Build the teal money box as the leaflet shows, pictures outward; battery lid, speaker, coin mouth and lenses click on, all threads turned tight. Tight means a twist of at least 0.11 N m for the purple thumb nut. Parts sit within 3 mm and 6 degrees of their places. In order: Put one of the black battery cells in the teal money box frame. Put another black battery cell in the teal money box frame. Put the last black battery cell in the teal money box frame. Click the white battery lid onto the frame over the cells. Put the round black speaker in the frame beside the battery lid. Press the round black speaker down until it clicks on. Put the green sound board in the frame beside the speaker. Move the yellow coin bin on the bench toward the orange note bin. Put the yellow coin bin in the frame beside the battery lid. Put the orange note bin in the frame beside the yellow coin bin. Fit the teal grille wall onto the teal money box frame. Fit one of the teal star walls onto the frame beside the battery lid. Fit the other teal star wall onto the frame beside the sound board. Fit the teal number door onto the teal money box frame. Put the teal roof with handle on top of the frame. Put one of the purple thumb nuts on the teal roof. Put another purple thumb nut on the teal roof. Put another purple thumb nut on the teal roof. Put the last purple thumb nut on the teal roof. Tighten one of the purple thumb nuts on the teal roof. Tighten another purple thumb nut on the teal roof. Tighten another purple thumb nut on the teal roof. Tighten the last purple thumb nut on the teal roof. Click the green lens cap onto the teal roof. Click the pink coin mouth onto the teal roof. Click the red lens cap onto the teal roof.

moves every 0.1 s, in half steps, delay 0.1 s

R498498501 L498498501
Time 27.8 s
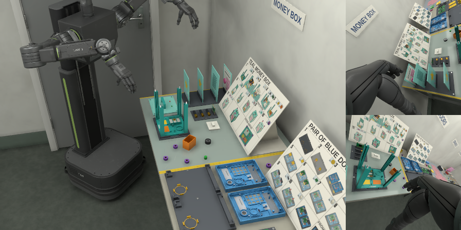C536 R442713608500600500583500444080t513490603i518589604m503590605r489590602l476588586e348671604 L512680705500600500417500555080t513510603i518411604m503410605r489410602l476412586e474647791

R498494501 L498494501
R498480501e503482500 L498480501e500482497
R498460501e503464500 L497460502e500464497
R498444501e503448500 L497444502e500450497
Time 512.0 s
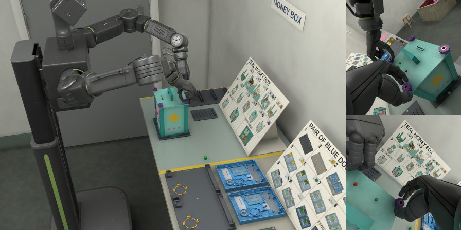C536 R510725598500600500598500520025t513521604i520559605m506559605r492534555l482533550e474649525 L502725632501600500490500600025t513479604i520441605m505440605r492466555l483467550e440668693

R499478498499462498500t499498501m500501500 L497478500500462500500t500502501
R497478500500430500500e486496456 L497478500500430500500
R497486500500402500500e487510443 L496486498500404500500
R498494497500392500500e492528442 L496494498499394498500
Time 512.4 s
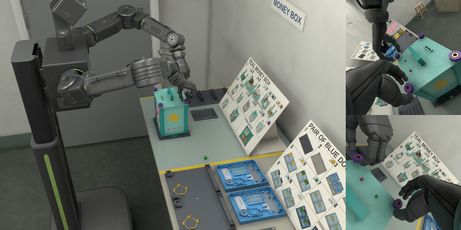C536 R510723598499600499586501551028t512519605i520560605m506560605r492534556l482533550e472648519 L502723632500600502457498590028t513481605i520440605m505440606r492466555l483467550e436661696

R500496497502394499500 L498496497497398500500
R502496499503400498500e506566459 L496496498497404500500e496398452
R503498500504402499500e511590468 L496498498497406500500e503444466
R500498500503400500500 L496498498497402500500e510502490
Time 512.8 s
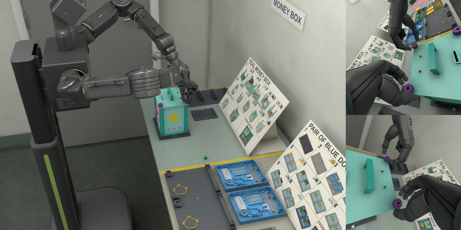C536 R510723598500600499543501590028t512519605i520560605m506560605r492534556l482533550e473657511 L502723632499600502415499553028t513481605i520440605m505440606r492466555l483467550e434645691

R499500498503392500500 L499498498498394497500e521528492
R497498500502382499500 L503496500499382496500
R497504502504388499500 L503502500499390496500
R496514501504410499500t500502500m500499500 L502512499500412497500t500498500m500501500
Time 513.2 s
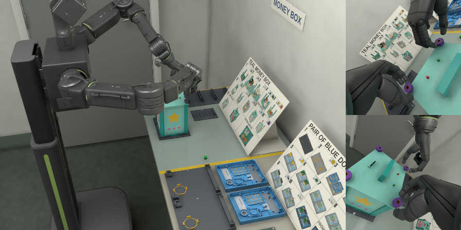C536 R510723598500600499481501598028t512519605i520560605m506560605r492534556l482533550e476671515 L502723632500600500400500494028t513481605i520440605m505440606r492466555l483467550e438648687

R496518501503440500500t500506500i500496500m500494500 L499516498500440497500t500494500i500504501m500506500
R496514501500464500500 L497512500502466499500
R497506502500486500500t500506500i500496500m500494500 L496508501500486500500t500494500i500505500m500506500
R496502501500502500500t500505500i500496500m500494500 L496502501500502500500t500495500i500507500m500506500
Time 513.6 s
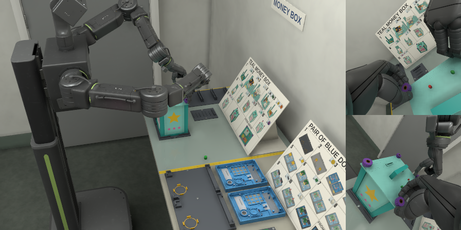C536 R510725598500600500455500589018t512525605i520556605m506554606r492534556l482533550e478675520 L502725632500600501405501468018t513476605i520444606m505446606r492466555l483467550e442649683

R497500500500526500500t500505500i500496500m500494500e495490486 L498500501500524500500t500500499i500507500m500506500e492500513
R497500500499550498500t500501499i500496500m500499499 L498500501500550500500m500501499
R499500498499578498500t501503499i500499500m500498499 L497500500500576500500t500493498i500502499m500503498e471504542
R499500498499598498500t501509497i499498499m499495497r500500499 L494500499500596500500t500486497i499503498m500505498r500500498l500500499
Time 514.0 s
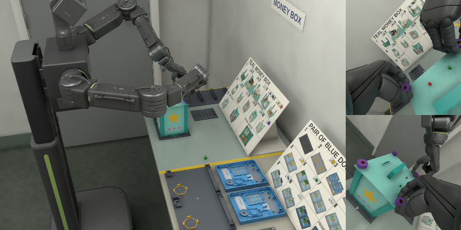C536 R510726598500600499477501597016t512525605i520554606m506553606r492534556l482533550e477672515 L502725632500600501401500490015t514476604i520448606m505447606r492466555l483467550e440650687

R497500500500610500500t502514496i499495498m499491497r500500497l501500498e479434463 L496500501500608500500t500481495i499506497m500507497l500500498e466524553
R497498500502614499500t502517495i499492498m499490497 L497500500500612500500t500483495i499507497m500508497r500500497
R496498501504612499500m500492497 L500498500499612498500t500485495i499508497m500509496l500500498e483544539
R496498501504612499500r500500498l500500498 L501498502499612498500m500510496r500500498l500500498e492578537
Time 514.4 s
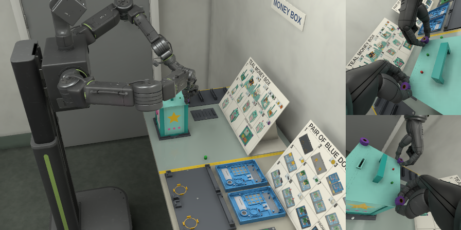C536 R510726597500600498540502592012t512528604i521554605m505550605r492534553l482533548e473660511 L502726632499600502413498550012t514473604i520448605m505446606r492466553l482467548e435653694

R496498501504612499500i498492497m500494497r500500498 L501498502498612497500r500500498
R497496502502616499500t504515495r500500498l500500498 L501498502496614498500
R500496503502614499500e516490557 L500498500496612498500r499500498l500500498
R500496503502606496500r500500498l500501498 L499498498497606500500
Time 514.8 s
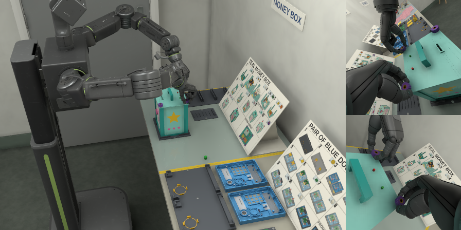C536 R510726597499600499587501549012t511528604i520553605m505551605r492533551l482533546e474655517 L502726632500600502460499592013t514474605i520448605m506448605r492466551l482467546e436668697

R500496503500586497500 L496498498497588500500t499484495m499507497r500500498e538542464
R500496503500560497500 L496496498498560501500r500499498l500499498
R498496501499536498500t505516495i499493498r500501498l500501498 L495498496500534500500
R498498501 L495498496500516500500
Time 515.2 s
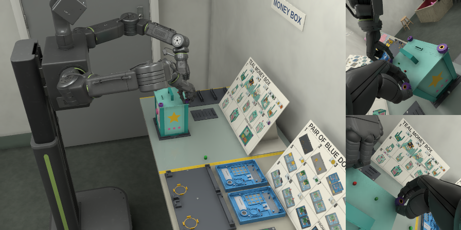C536 R510726598500600500599500512012t510527604i520553605m505550605r492534549l482535544e476653525 L503726632500600500499500600013t514474605i520448605m505448605r492466548l482466544e441673693

hold
Lt499484494i499506498r500499499l500499499
Rr500501499
hold
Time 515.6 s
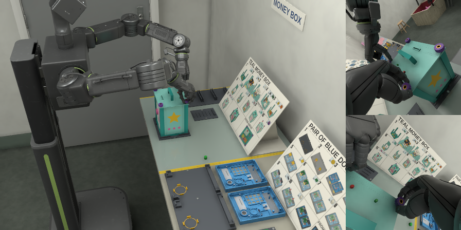C536 R510726598501600500600499509012t510527605i520553605m505550605r492534548l482535543e476653525 L502726632501600499501501600013t514474605i520449605m505448605r492465547l482465543e441674692

Rt505514496i499495498m500495498 Lt499487496i499505499m500505498
R498496501500498500500t502505499i500498500m500498500 L496498498503498500500t499495499i500502499m500502499
R498496501501494502500t500499500i500501500m500501500r500499501 L496496498503494500500t500501500i500499500m500499500
R498488501501482502500t500499500m500501500 L496488498503482500500t500501500
R500478500500464500500t500499500i500502500m500502500 L497478500500464500500t500501500i500498500m500498500
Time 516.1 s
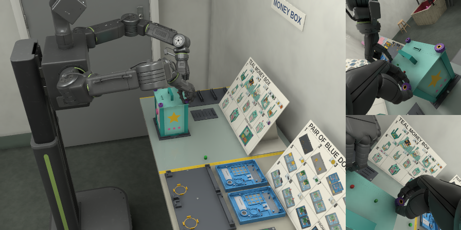C536 R510726598500600500599500511015t510525605i520553605m505551606r492535548l482535543e476653524 L502725632500600500499500600016t514476605i520448605m505447605r492465547l482465542e441673693

R498478501500430500500t501499500i500503500m500502500 L497478500500432500500t500502500i500497500m500497500
R497484500500398500500t501496499i500506500m500506499r500500501l500500501e481502438 L497486500500400500500t500505500i500494500m500495500r500501501l500501501e464444535
R496492498500380500500t502494499i500506500m500507499r500499502l500499503e482504442 L496492498499384498500t499505500m500494500r500501504l501502502
R498496497500378500500t502496500i500503501m500506500r500500505 L495496496499380498500r500501503l500501503
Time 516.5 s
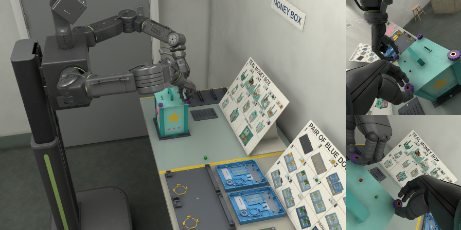C536 R510723598499600499586501550022t511522605i520557605m505555605r492534548l482535543e474653515 L502723632500600502459498591023t514479605i520443605m505444605r492465548l481465543e435665698

R500498497502380499500i500501500r500500504l500498504 L495496496497384500500r500501506l501502504e489436495
R504496499504384499500t501500500r500500503l500500503e507572475 L495496496497386500500t499500500i500499500l500501505
R504496502504382499500r500500502 L499498498496384498500
R500498500504374502500r500500503l501499503 L502498499498376497500r500500502
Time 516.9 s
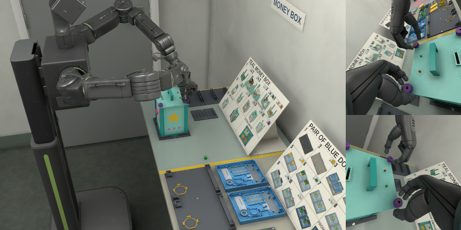C536 R510723598500600498535502594028t512519605i520559605m505559605r492534553l482534548e474661511 L501723632499600502411498546028t513481605i520441605m505440605r492467554l482467548e435656696

R497500500504372502500l501499502 L502498499499374496500l500500501
R496508501506390501500 L502506499499392496500e548492440
R496516501506420501500t500503500i500498500m500496500e519530555 L500514500500420497500t500495500i500503500m501504500r500500501l501500501
R496516501503452500500t500505500i500496500m500495500 L498516501502452499500t500493500i500504500m501505500
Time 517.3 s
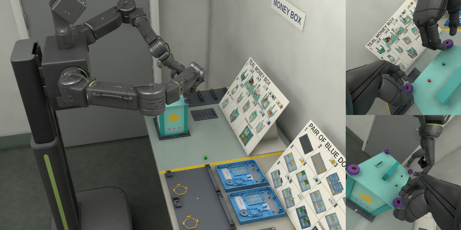C536 R510724598500600499469501595028t512519604i520559605m505559605r492534555l482533550e477673518 L502724632500600500402500482028t512481605i520441605m505440605r492467555l482467549e441655688

R496510501502476499500m500495500 L497510500502474499500i500504500m500505500
R497504502499494498500t500504500i500496500m500495500 L497504500502494499500t500494500i500505500m500505500
R497502500499512498500t500504500i500496500m500495500 L497500500500512500500t500494500i500504500m500505500
R497500500499538498500i500496500m500495500 L497500500500538500500t500499499i500505500m500501499
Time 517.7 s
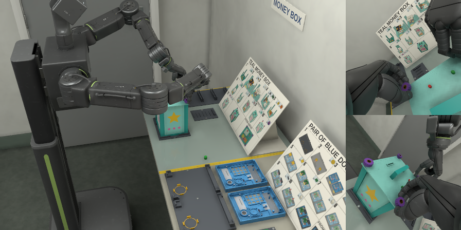C536 R510726598500600500456500590018t513524604i520555605m505554606r492534556l482533550e478673520 L502725632501600500405501468016t513475605i520446605m505445606r492467556l483467550e443655686

R499500498500564500500t500504500i500496500m500500499 L498500501500562500500t500497499i500501500m500502499e473502538
R499500498500588500500t501503499i499500500m500497499 L497500500500586500500t500491497i499502499m500504498r500500499
R499500498500604500500t501508498i499497499m500494498r499500498l500500499 L497500500500602500500t500485496i499504498m500507498r500500498l500500498
R499498498502612499500t502513496i498494498m499491497l500500498e480420478 L496500501500610500500t501482494i498507498m499509497r500500497e468500537
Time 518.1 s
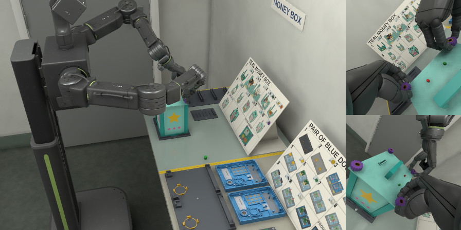C536 R510726598500600499492501600015t512526604i520554606m505553606r492534556l482533550e475667513 L502726632500600501400500504014t513473605i520447605m505446605r492467555l483467550e438656693

R497498500502610499500i499492497m499491496r500500497 L498498501500610500500t500484495
R496498498503608500500t501514496i499492498l501500498e490432510 L501498502499608498500r500500497l501500498
R496498501503610500500t500514495m500493497r500500498l501500498 L503498500499608498500t500486495i499507498m500510496
R498498501503614498500r500500498 L503498500498610497500r500500498l501500498
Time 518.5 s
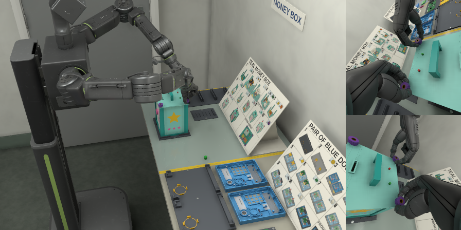C536 R510726598499600498552502585013t513527604i520553605m505551605r492534553l482533547e473655513 L502726632499600502422498562012t514472605i519448605m504446606r492467552l483467547e435658697

R500498503503618498500r500500498l500500498 L500498500496614498500t499485495r500500498l500500498
R501496502502612496500 L500498500496610501500
R501496502500600497500t503514496m500492497r500500498l500500498 L499498498496600501500t497484494m500508497r500500498l500500498e539556465
R500498500500576497500 L498498497496574501500
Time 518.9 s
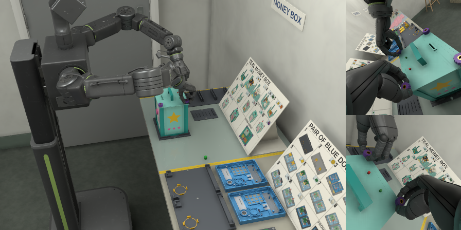C536 R510726598499600500593501537013t511526604i520552605m505551605r492533551l482533545e476655520 L502726632501600502473498596012t515472605i520448605m505447605r492467550l483467545e439671695

R497498500500550497500t503512496i499494498m500494497e507488544 L498498497497548500500t497487496i499505499m500506498
R497498500500524500500t501506499i499498500m500497499 Lt499494498i500502499m500503499e515510482
R497496500500506500500t500500499i500501500m500501500r500500501l500500501 L497496495501506502500t501500500i500499500m500499500r500500501l500500501
R500488500498486501500t500499500i500502500m500501500 L498488497501486502500t501501500i500498500
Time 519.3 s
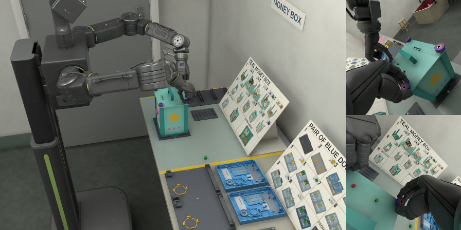C536 R510726598501600500599499510014t511525604i520552605m505551606r492533549l482533544e476653525 L502726632501600500500500600013t514473605i520448605m504447605r492467549l483467544e441673693

R499480498498468501500t500499500i500503500m500502500 L498478497501468502500t500501500i500498500m500498500
R497478500498434501500t500499500i500503500m500503500 L497478500500434500500t500501500i500497500m500497500
R496484498500402500500t500498500i500505500m500505500e481500438 L496484498500402500500t499504500i500496500m500495500e462442534
R496492498500384500500t501496500i500505500m500506500r500500502l500500501 L496492498499386498500t499506499i500495500m500495500r500500503l500500502e464420522
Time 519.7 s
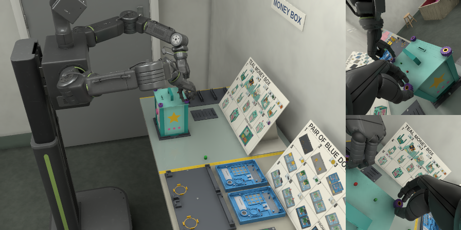C536 R510723598500600499594501533019t511523604i520555605m505554606r492533550l482533545e474652519 L502723632500600501476499597018t515476605i520445605m504444605r492467550l482467545e437667697

R498496497503380500500t501497500l500500503 L495494496497384500500t498505499m501497500l500500503
R500496497503384500500 L493496497497388500500e487426492
R503496500504386499500t501499500r500500502e507568471 L495498496497390500500r499500502e500470490
R504496502503386498500l500500501 L498498497497388500500l500500502
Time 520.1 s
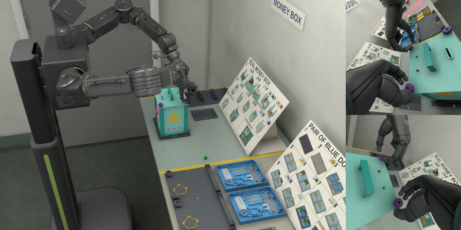C536 R509723597499600498553502585027t512520604i520560605m505559606r492533552l482533548e473655512 L502723632499600502422498562028t513481604i520441605m505440605r492467553l482467548e434655697

R501498502504380499500r500500502l500500501 L502498499498380497500
R500498500504372499500l500500501 L503496500499374496500r500500501
R496506501506384501500l500500501 L502504499499388496500r500499501e546490441
R494514502506410501500t500502500i500498500m500498500r500501501l500500501 L502512499499412496500t500499500i500501500m500502500r500499501
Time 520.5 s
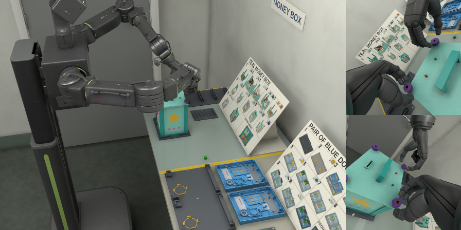C536 R510723598500600498487502599028t512519605i520560605m505559606r492533554l482533549e476670515 L502723632499600500400499500028t513481604i520441605m505440605r492467554l482467549e439655691

R494518502503444500500t500505500i500495500m500494500 L500516500500444497500t500496500i500505500m500505500r500499501
R496512501500468500500t500505500 L498512501502468499500m500505500
R496506501499490498500t500505500i500495500m500494500 L496506501502488499500t499496500i500505500m500505500
R497502500499506498500t500504500i500495500m500494500 L496502501500504500500t499497500i500505500m500505500
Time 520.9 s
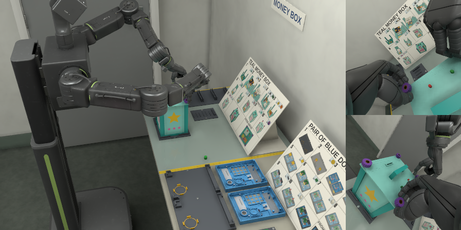C536 R510725598500600500455500589019t513523605i520555605m505554606r492534555l482533550e478674520 L502725632501600500405501468020t513478604i520445605m505445605r492466555l482467550e443655686

R497500500500530500500t500504500i500495500m500494500e495488482 L497500500500530500500t500497500i500505500m500505500e497504502
R499500498500556500500t500501500i499498500m500498499 L497500500500556500500t500497501i500501500m500501500
R499498498500582500500t501506498i499498499m500497498 L497500500500582500500t500499500
R499500498500602500500t502512496i498495498m500495497r500500498l501500498e481448455 L496500501500600500500t500496499i499503499m500504498e462504546
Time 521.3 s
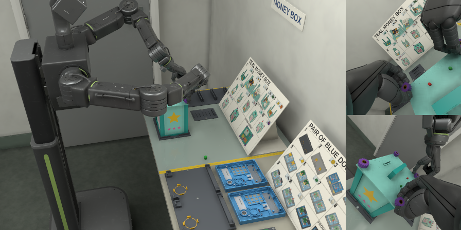C536 R510726598500600500474500596015t512524605i520553606m505551606r492534555l482533550e476671515 L502726632500600500401500486016t513476605i520447606m505447606r492466555l482467550e440655690

R499498498502612499500t502516495i499492497m500492496 L497500500500608500500t501491497i499507498m500507497r500500498l500499498
R497498500502612499500t502514495r500500497 L497498500500612500500t501487495i499510497m499510496l501500498
R494498499503612500500i499491497l500500498e491438504 L498498501499610498500t501488496r500500497
R493498500503612500500t501514496r499500498 L500498500499610498500l501500498
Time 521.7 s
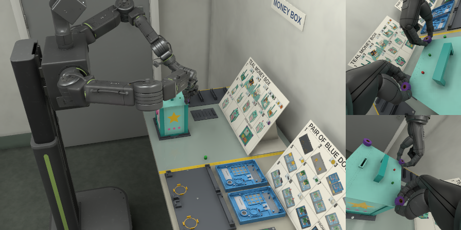C536 R510726598500600498535502594013t513526604i521553605m506550605r492534553l483533548e473659511 L502726632499600502411498546013t513473604i520448605m505447605r492466554l482467548e435655696

R496496501503614498500r499500498l500500498 L500496500499610498500r500500498
R498496501503616498500 L500496500497614500500r500500498l500500498
R500496503502612496500t503514496r500500498l501501498 L497496500496612501500t499488496m501506498r500500498l500500498
R500496503500604497500e518492568 L497496500496602501500e538562471
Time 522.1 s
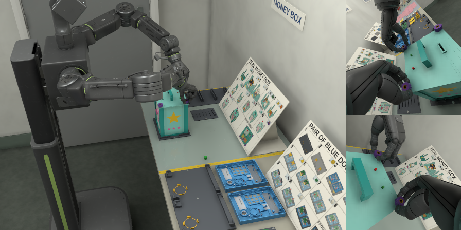C536 R510726597499600500584501554013t511526604i521553605m506551605r491534551l482533546e475657516 L502726632500600503456498590013t514474604i521448605m504449605r492466551l482467546e437667697

R500496503500582497500 L496496498496580501500r500500498l500500498
R498496501499556498500t504515495m499494498r500501498l500500498 L496496498497554500500
R498496501499532498500 L496498498498530501500
Lt499491498i498504499m500505498r500499498l500499499
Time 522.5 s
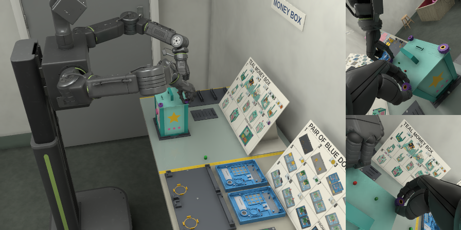C536 R510726598500600500599500513013t511525605i521551605m505550605r492534549l482534544e477656524 L502726632501600500498500600013t513475604i521449605m506449605r492466549l482467544e441673692

R500498500500506500500
Ri498494498r500501499l500501500
Lm499504498r500499499l500499499
hold
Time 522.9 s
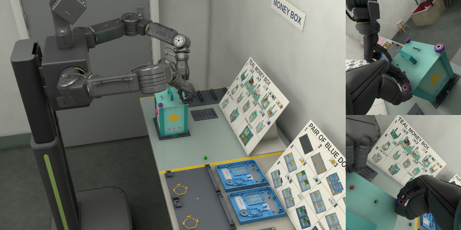C536 R510726598500600500600499509013t512525604i520551605m505550605r492535548l482534543e477656524 L502726632500600500502500600014t512475604i520449605m506448605r492465548l482466543e442673692

Rt503511497i499496499m500496498 Lt500493498i500503499m500503499
R500498500500498500500t501503499i500499499m500499499 L497498500500498500500t500498500i500501500m501501500
R500496500500492500500t500499500i500501500m500501500 L497496500500492500500t500501500i500499500m501499500r500501500l500501501
R497486500498478501500t500499500m500502500e494490485 L497486500500478500500t500502500i500498500m500499500
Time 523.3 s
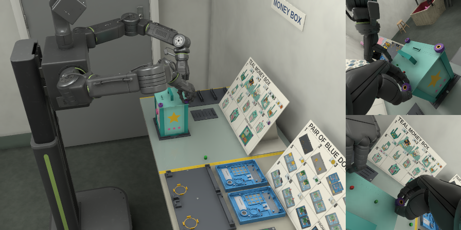C536 R510726598501600501600499509015t511524605i520552605m505551605r492536547l482535543e477656524 L502726632500600500501500600015t512476605i520448606m506448606r492465547l482465542e441673692

R497476500498458501500t500499500i500502500m500502500e489486471 L497476500502458499500t500502500i500498500m500498500
R497478500498422501500t500499500i500503500m500503500e483492448 L498478501502424499500t500502500i500497500m500498500e467452533
R496486498500394500500t501495499i500507500m500508500r500500501l500499501e481502435 L497486500500396497500t500505500i500494500m500493500r500500501l501500501e462432529
R498494497500380500500t501496500m500507500r500499504l500500503e483508441 L496494498499382498500t501503500i500494500r500501503l500500501e467414516
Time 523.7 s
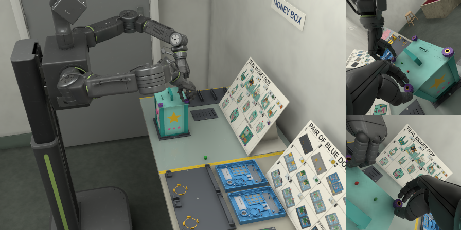C536 R510723598499600499593501538019t511522605i520554605m505553605r492536547l482535543e474654517 L502723632500600502472498596020t512478605i520446606m506445606r492466547l481466543e437666697

R499498496502382499500r500499503l500499503 L495496496496384498500r500500506l501501504
R502498499504384499500t501500500r500499505 L495498496494388499500m500499500r500500505l500501503e490440492
R503498500504386499500r500499504l501498503 L495498496497388500500r500500503e503480490
R503496500504382499500r500499504 L499498498496384498500r500500502l500500501
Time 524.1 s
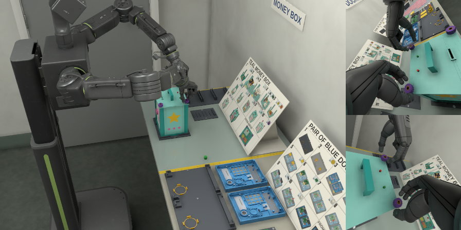C536 R509723598500600498548502588028t512519604i520559605m505560605r492534552l482534546e473658511 L502723632499600502419498559028t513481605i520440606m506440606r492466553l482467547e434655696

R501498502503374500500r500500502l501499502 L502496499498374497500l500500501
R498500501503372500500r500500502l500500502 L504498499499374496500r500500502e548492442
R494510502506394501500 L503506500499396496500l500500501e547486438
R494516502506422501500t500503500i500497500m500496500 L500514500502424496500t500496500i500505500m500505500l500500502
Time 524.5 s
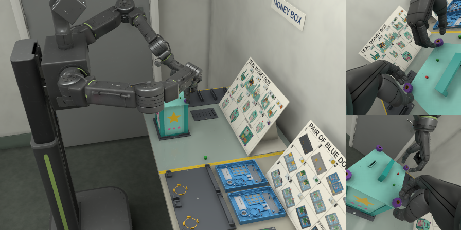C536 R510723598500600498481502598028t513519604i520560605m505560605r492534555l482532549e477671516 L502723632499600500400499494028t513481605i520440606m506440606r492466555l482467548e440654690

R496516501503454500500t500505500i500496500m500495500 L498514501500454497500t500495500i500506500m500506500
L497510500t500495500i500506500m500506500
R498504501499496498500t500504500i500496500m500495500 L498504501500496500500t500495500i500506500m500506500
R496500501499514498500t500503500i500496500m500495500 L497500500500514500500t500496500i500506500m500506500
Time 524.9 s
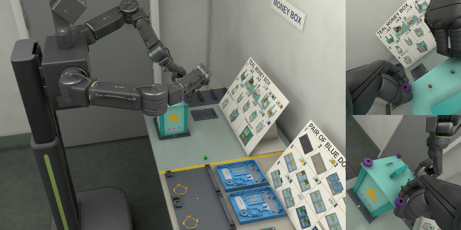C536 R510726598500600500455500589019t513523604i520556605m505555605r492534556l482532550e478674520 L502725632501600500405501468018t513476605i520446606m506446606r492466555l482467550e443654686

R497500500499540498500t500503500m500495500 L497500500501540502500t499500500i500506500m500501499
R497498500500568500500t500504500i500501500m501500500 L497500500501566502500t500495499i499503499m499504498e474504536
R499498498500592500500t500504499i500499500m500498499r500500499 L496500501500590500500t501489497i499505498m499506497r500500498l501500499
R499498498500606500500t501509497i499496498m500495497r500500498l500501498e480442458 L494500499500604500500t501484495i498507497m499508497l501500498e462500544
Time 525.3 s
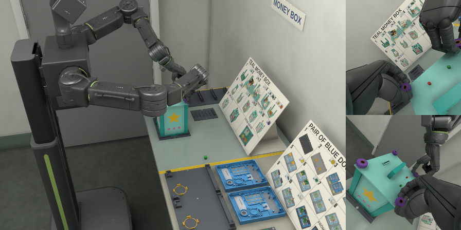C536 R510726598500600499479501598016t512525605i520555605m505553606r492534556l482532550e476671514 L502726632500600501400500491015t513476605i520449606m505448605r492466555l482467550e439655691

R497498500502612499500t503513495i499492497m499492496r500500497l501500498 L494500499500612500500i499507497r500500497
R494498499502612499500 L496498501499612498500l501500498
R493498500503612500500t503512496i499492498m500494498r500500498l501500498e493450505 L498498501499612498500i499508497r500500498l500500498
R494496502504612499500m500496499r500500498 L501496502498610497500t501488496r500500498
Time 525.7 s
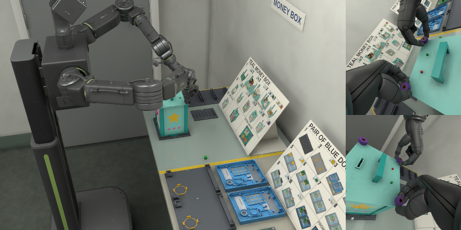C536 R510726597500600498541502591012t512527603i520554604m505549604r492534553l483533548e473659511 L502726632499600502414498552013t513473604i520448605m504447606r492466552l483467547e435655696

R497496502503616498500r500500498l500500498 L500498500496612498500r499500498l500500498
R498496504503616498500i498492498r500500498l500500498 L500496500496614498500
R499496506502610496500e519494562 L498496501496608501500t499486495r500500498l500499498
R501496504500598497500r500500498l500500498e518484571 L497496500496596501500
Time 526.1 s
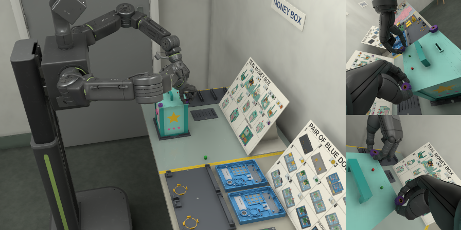C536 R510726597499600500588501548012t512527604i520553605m505550604r492534551l483533545e475658517 L502726632500600502462498592013t514474604i520449605m505449605r492467550l482467545e438668696

R500496503500572497500 L499498498496570501500
R498496501499544498500t503510497i499495499m500497499 L498498497497544500500t499489497i499505498m500504498
Rt501504499i500499500m500499500l500500501 Lt500496499i500502499m500501499
R498496501500502500500t501500500i500501500m500501500r500500501 L496496498500502500500t501500500i500499500m500499500r500500501
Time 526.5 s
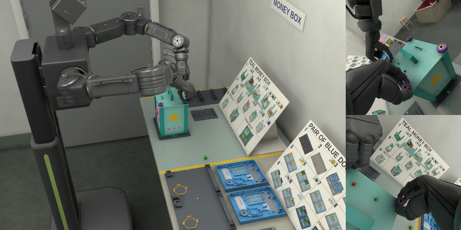C536 R510726598500600500599500511013t511526604i520553605m505550605r492534549l482533544e477656524 L502726632501600500500500600013t514475604i520449605m505449605r492467549l482466544e441673692

R498486501500484500500t501499500i500502500m500501500 L497486500500482500500t500501500i500498500m500498500
R498478501500462500500t501499500i500503500m500502500 L497476500500460500500t500501500i500497500m500498500e484474519
R498478501498428501500t501499500i500503500m500503500 L497478500502426499500t500502500i500497500m500497500e471450528
R497486500498396501500t501497500i500505500m500507500r500500501l500500501 L497486500502396499500t500505500i500494500m500493500r500500501l500500501
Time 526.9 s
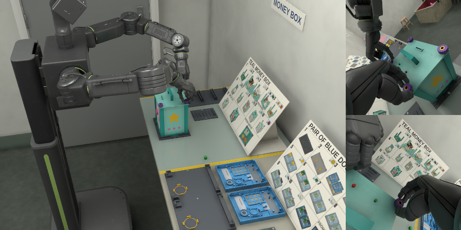C536 R510724598500600500597500523018t511523604i520555605m505552605r492534550l482533545e476655520 L502724632500600500487500599017t514477605i520446605m505447605r492467550l482466544e439669695

R498496497498382501500i500503500m500507500r500500502e480508441 L496494498500384500500t499504500r500500502l500501503
R499496496502380499500t501497500l500500501 L496494498497384500500r500501502
R500496497503382500500i500501500r500500502l500500501 L493496497497388500500t499501500m501498500r500500502e490432490
R503496498504382499500m500501500l500500501 L493498497497386500500r500500502l500500501e502474489
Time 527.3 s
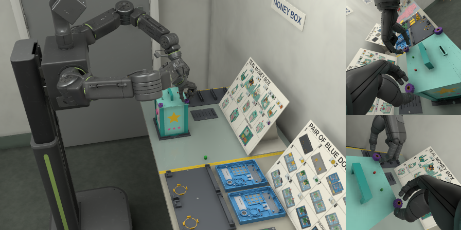C536 R509723598499600498563502578026t512520604i520559605m505559605r492533552l482533546e473657511 L502723632500600502430498572027t514481605i520441605m505441605r492467552l482467547e434654696

R503496500504380499500r500500502l500500501 L499498498496380498500t499500500r500500502l500500501
R502498503504372499500t500499500l500500501 L503496498497372495500t499500500l500500501
R500500503504372499500r500500502l500500501 L504498499498374494500r499499502l500500503
R496510501506392501500l500500501e524556559 L502508499501394494500e548494440
